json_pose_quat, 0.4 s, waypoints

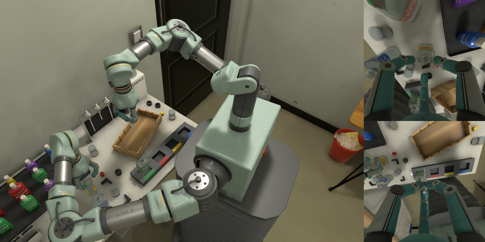R 420 62 1189, 0 1 -100, -77 -64 0, 8, tips 0 -11 147, 10 6 146, -11 7 147. L 502 293 1013, 0 0 -100, 100 3 0, 44, tips 0 30 147, 26 -15 147, -26 -15 147. Base. Camera -90 533 1958, 33 -55 -77, -87 -50 -2
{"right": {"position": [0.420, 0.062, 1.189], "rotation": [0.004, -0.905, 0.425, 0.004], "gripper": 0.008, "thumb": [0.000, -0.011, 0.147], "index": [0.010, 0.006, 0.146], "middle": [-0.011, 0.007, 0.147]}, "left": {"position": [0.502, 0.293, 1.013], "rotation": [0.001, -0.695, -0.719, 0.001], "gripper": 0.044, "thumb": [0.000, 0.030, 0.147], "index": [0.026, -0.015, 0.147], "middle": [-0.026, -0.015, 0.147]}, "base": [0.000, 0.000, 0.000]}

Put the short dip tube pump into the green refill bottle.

{"right": {"position": [0.356, 0.113, 1.149], "rotation": [-0.006, -0.986, 0.164, 0.035], "gripper": 0.000, "thumb": [0.000, -0.001, 0.142], "index": [-0.002, -0.001, 0.140], "middle": [0.001, -0.002, 0.140]}, "left": {"gripper": 0.045}}
